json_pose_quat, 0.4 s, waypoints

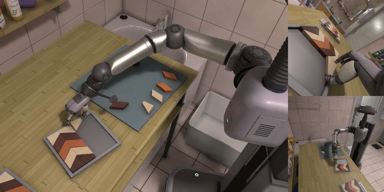R 630 44 829, 13 16 -98, 60 77 20, 27, tips 13 11 104, 13 63 105, 5 38 53, -9 36 47. Base. Camera 350 564 1618, 6 -66 -75, -98 -18 8
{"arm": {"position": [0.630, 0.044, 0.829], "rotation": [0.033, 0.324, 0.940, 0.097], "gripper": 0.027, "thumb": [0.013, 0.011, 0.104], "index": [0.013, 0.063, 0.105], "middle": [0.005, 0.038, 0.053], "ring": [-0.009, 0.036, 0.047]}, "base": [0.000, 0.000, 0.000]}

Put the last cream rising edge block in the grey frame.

{"arm": {"position": [0.630, 0.044, 0.837], "rotation": [0.031, 0.327, 0.940, 0.094], "gripper": 0.034, "thumb": [0.013, 0.006, 0.104], "index": [0.013, 0.070, 0.105], "middle": [0.005, 0.037, 0.054], "ring": [-0.009, 0.035, 0.048]}}
